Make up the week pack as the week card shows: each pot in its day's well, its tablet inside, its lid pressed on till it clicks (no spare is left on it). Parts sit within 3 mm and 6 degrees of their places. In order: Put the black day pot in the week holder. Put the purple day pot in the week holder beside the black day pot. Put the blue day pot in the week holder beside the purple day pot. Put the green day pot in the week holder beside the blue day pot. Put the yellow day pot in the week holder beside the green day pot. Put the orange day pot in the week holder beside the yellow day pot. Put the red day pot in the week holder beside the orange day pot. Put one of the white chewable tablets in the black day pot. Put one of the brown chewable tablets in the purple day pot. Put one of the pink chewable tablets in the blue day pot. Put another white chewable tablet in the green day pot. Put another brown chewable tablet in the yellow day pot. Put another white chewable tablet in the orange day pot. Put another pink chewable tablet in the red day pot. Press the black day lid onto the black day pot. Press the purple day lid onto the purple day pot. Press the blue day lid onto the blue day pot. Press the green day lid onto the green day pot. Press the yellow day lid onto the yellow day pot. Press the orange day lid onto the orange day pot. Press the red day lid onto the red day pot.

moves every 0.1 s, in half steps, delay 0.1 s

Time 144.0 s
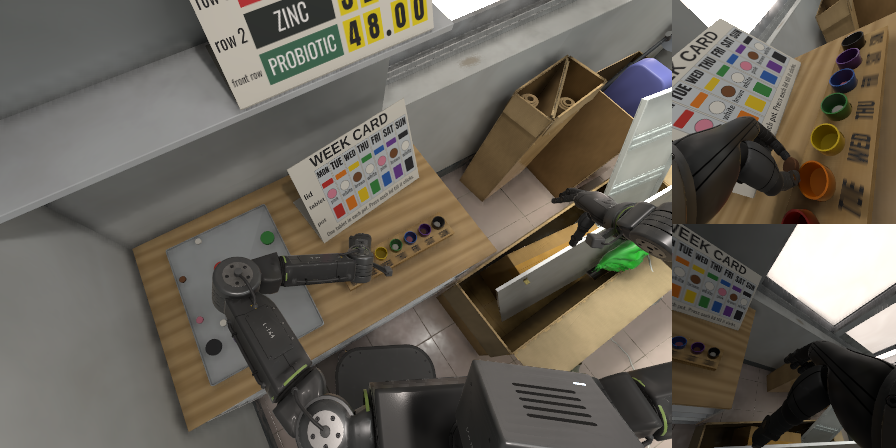C567 R618659315500600500494500600081t513490603i518589604m503590605r489590602l476588586e671640242 L517735323499600499486499401009t513476604i513447605m506462553r491465547l482465543e444661281

L571506502502516498500
L541506501
Lt501490497i502509497r500499500
Lt500494498i501506499
Lt500495499i500504499m500501502r500499501l500500501
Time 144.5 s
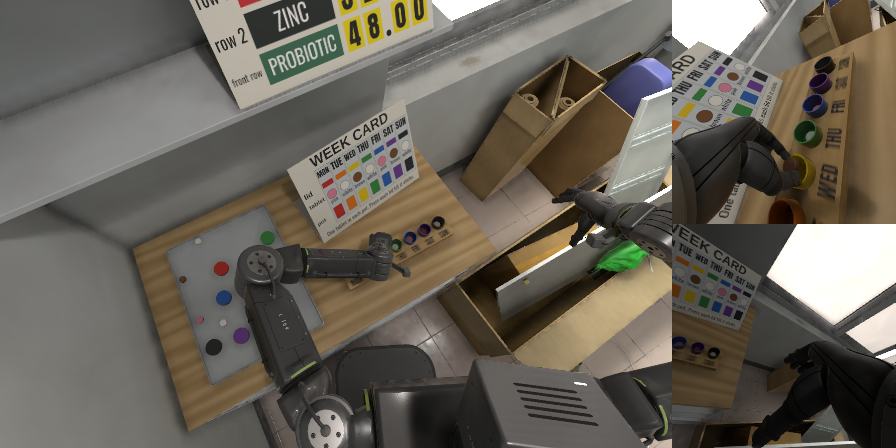C567 R618659315500600500494500600081t513490603i518589604m503590605r489590602l476588586e671640242 L530736324500600500477500403009t513476604i513447605m506462553r491465547l482465543e455663287

Lr500500502
Lm500501503l500501502
Li501506499
hold
L495498497
